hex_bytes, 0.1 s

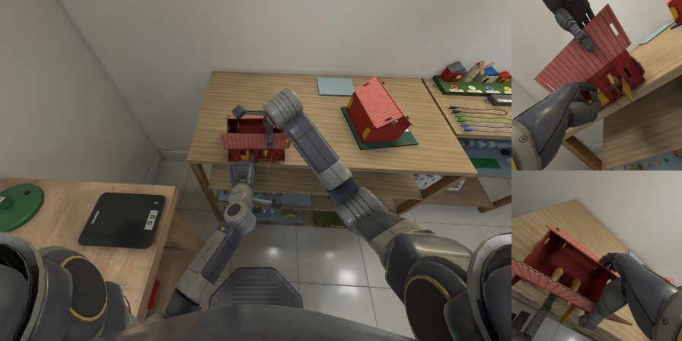R 44 508 474, 0 100 5, 0 -5 100, 96, tips 16 -16 120, 21 114 119, 4 115 120, -12 114 117, -28 108 100. L -27 626 385, -1 83 55, 0 55 -83, 0, tips 32 -78 95, 29 -110 121, 5 -40 64, -10 -38 59, -22 -37 54. Base. Head 0 58. Camera 1509, 0 85 53, 100 0 0

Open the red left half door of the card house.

80080080080080080000080080080080080080080080080080080E8018008008007FE7F5833800800800FFF800800800800800800800800800800800800800800800800800800800800
